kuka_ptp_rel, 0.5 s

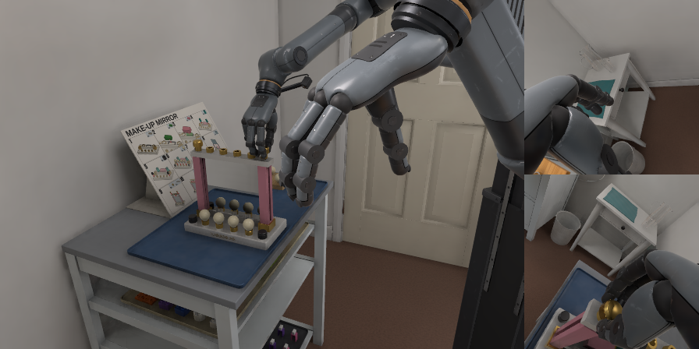R joints -37 81 4 128 83 -35 -26, 380 -357 1033, -1 -1 -100, 73 69 -1, 17, tips 17 30 123, 25 65 125, 6 63 124, -13 41 59. L joints 5 1 -12 140 -7 -108 10, 452 204 1199, 0 0 -100, -100 0 0, 96, tips 17 13 122, 29 -106 123, 6 -107 125, -18 -107 121. Torso joints 868. Camera 627 522 1346, -24 -89 -38, -96 28 -4

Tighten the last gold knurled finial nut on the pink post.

R: PTP_REL {A1 1.59, A2 -32.24, A3 -7.69, A4 7.08, A5 -63.07, A6 -21.89, A7 59.30}
R: GRIP(3.0)
R: SET_thumb({thumb_x 0.5, thumb_y -4.0, thumb_z 1.2})
R: SET_index({index_x 1.0, index_y 3.1, index_z 0.4})
R: SET_middle({middle_x 0.0, middle_y 2.0, middle_z 1.0})
R: SET_ring({ring_x -0.1, ring_y 0.8, ring_z -0.9})
L: PTP_REL {A1 0.16, A2 0.01, A3 0.32, A4 -0.14, A5 0.24, A6 -0.03, A7 -0.11}
